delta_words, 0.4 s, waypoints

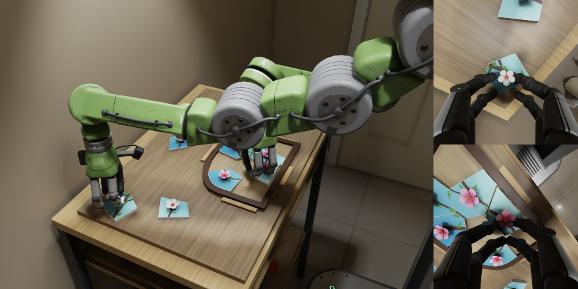R 90 671 788, 0 100 0, 37 0 -93, 15, tips 19 -15 146, 18 16 146, -18 7 143, -18 -6 143. L -259 673 697, 0 100 0, 8 0 -100, 32, tips 18 24 147, 18 -24 147, -18 -24 147, -18 24 147. Base. Camera 1566, -1 60 80, 100 2 0

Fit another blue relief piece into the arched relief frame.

R right 1 down 6 tipaway 0 close 15t500507497i500489497m500498499r500502499 L down 11 tipaway 0 open 1t500500500i500500500m500500500r500500500
